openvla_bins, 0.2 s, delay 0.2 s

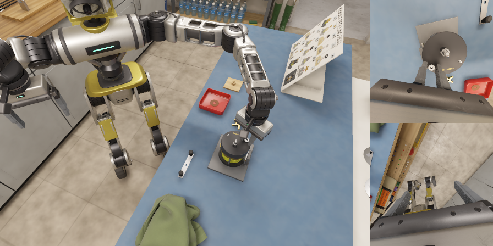R -398 -17 633, 2 61 80, -93 30 -21, 110. L 222 58 797, 2 61 79, -67 -58 46, 22. Base. Camera 793, -2 -61 -79

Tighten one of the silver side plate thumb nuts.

128 128 128 128 128 128 255 128 128 128 126 76 60 51 128 128 128
